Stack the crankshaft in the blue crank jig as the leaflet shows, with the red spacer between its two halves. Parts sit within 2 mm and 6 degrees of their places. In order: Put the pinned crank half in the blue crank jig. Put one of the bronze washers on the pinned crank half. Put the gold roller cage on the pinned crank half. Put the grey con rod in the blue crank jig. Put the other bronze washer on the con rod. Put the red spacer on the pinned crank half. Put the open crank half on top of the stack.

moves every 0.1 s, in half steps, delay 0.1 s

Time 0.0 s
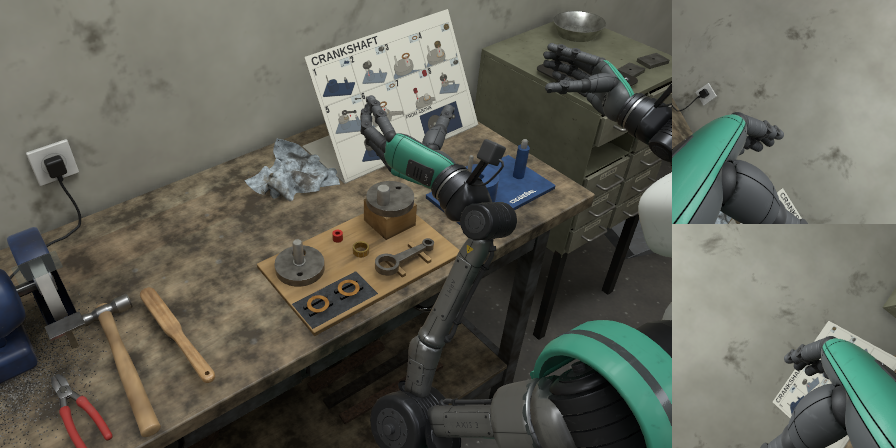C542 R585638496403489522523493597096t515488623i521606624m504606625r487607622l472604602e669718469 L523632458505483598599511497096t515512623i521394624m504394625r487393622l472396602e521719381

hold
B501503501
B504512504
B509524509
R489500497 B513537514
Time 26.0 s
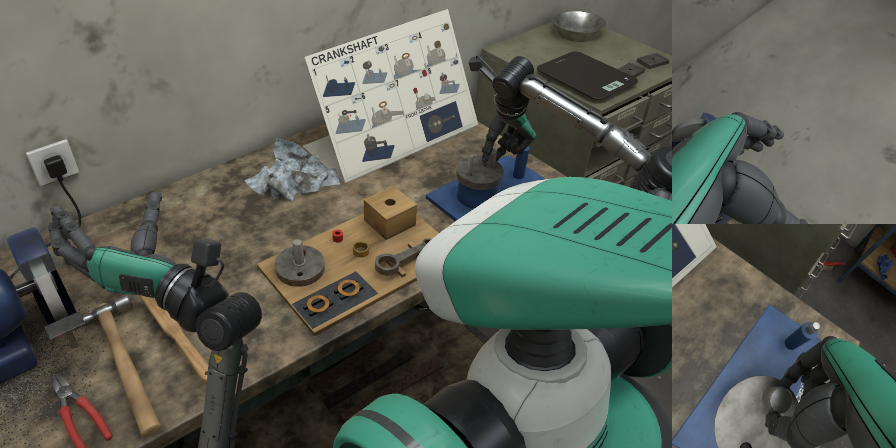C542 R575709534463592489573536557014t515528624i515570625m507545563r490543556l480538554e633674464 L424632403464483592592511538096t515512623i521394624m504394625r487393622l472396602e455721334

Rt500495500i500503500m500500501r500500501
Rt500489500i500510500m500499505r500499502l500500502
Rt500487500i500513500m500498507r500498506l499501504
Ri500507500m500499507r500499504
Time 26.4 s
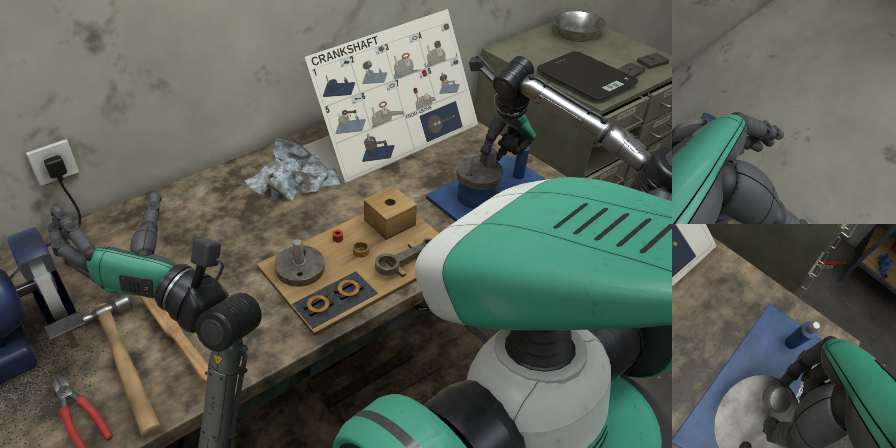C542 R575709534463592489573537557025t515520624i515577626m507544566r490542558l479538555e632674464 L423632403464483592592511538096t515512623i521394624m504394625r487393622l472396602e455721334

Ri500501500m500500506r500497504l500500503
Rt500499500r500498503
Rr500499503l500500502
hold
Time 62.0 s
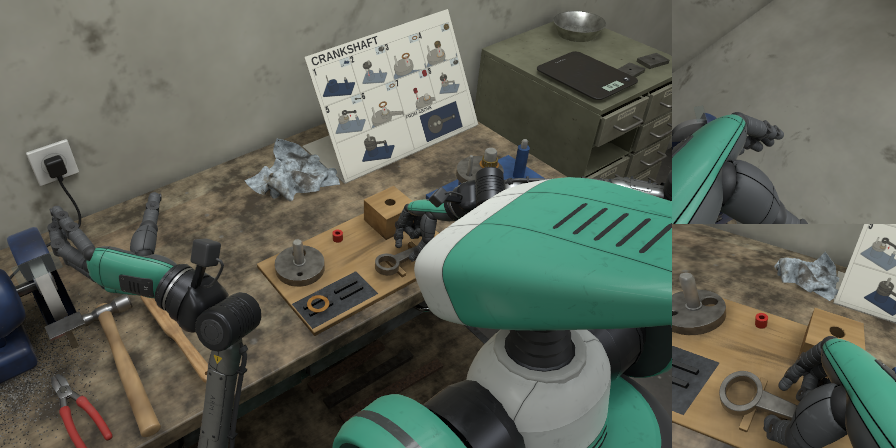C542 R526727480465591476445500583017t515524624i515569625m506544575r490540566l479539560e642679457 L423632403464483592592511538096t515512623i521394624m504394625r487393622l472396602e455721334

R497516497
hold
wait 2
Rt500505500i500495500
hold
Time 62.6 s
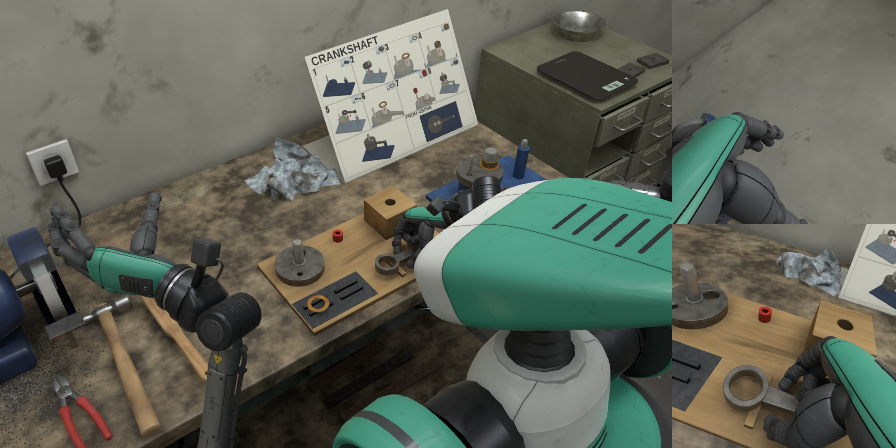C542 R525730480465591476445500583017t515524624i515569625m506544575r490540566l479539560e641679458 L424631403464483592592511538096t515512623i521394624m504394625r487393622l472396602e455721334

Ri500495500
Rt500504500i501494500
Ri500499499
R500500500t500503500i500500499
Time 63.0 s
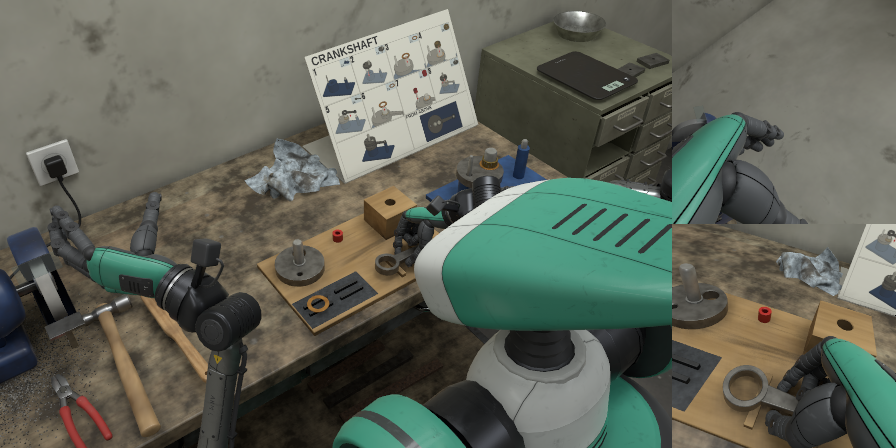C542 R525730480465591476445500583009t515530624i515565626m506543575r490540566l479539560e641679458 L423632403464483592592511538096t515512623i521394624m504394625r487393622l472396602e455721334

hold
Rt500509497i501488497m500500498r500500499l500500499
Rt502520492i504477492m500500497r500500497l500500497
Rt503529487i505470487m500500497l501500497
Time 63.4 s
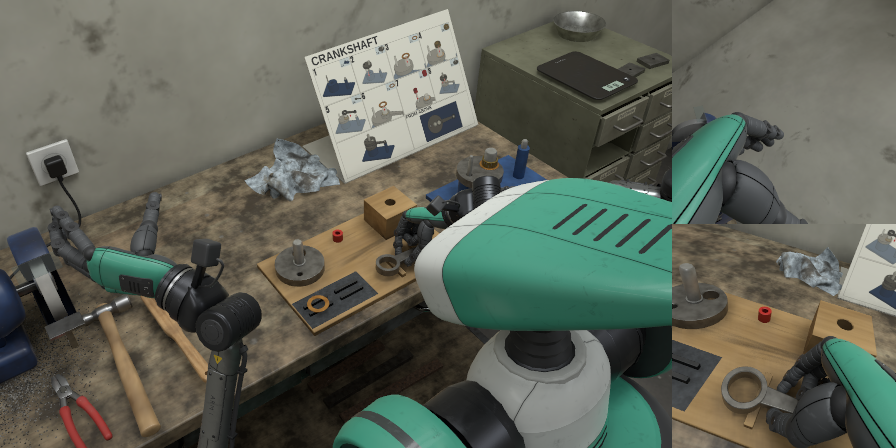C542 R525730480465591476445500583006t515532624i516563625m506544574r490540566l479539560e641679458 L424631403464483592592511538096t515512623i521394624m504394625r487393622l472396602e455721334

Rt503528488m500500497r500500497
Rm501500497r500500497l501501498
Rm501500497l501500498
Rm500500497r500500497l500500498
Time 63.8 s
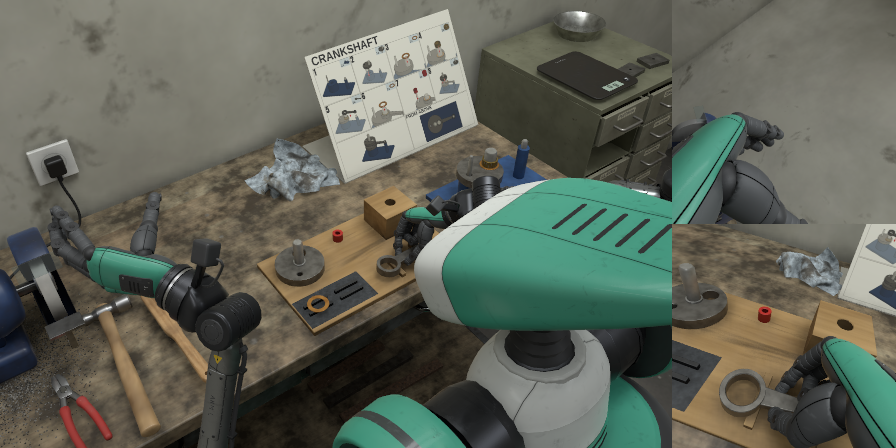C542 R525730480465591476445500583004t515533623i517561625m506544570r490540562l479540556e641679458 L423632403464483592592511538096t515512623i521394624m504394625r487393622l472396602e455721334

Rt505527488m500500497l500500498
Rr500501498l502497501
Rl502498501
Rl502498501
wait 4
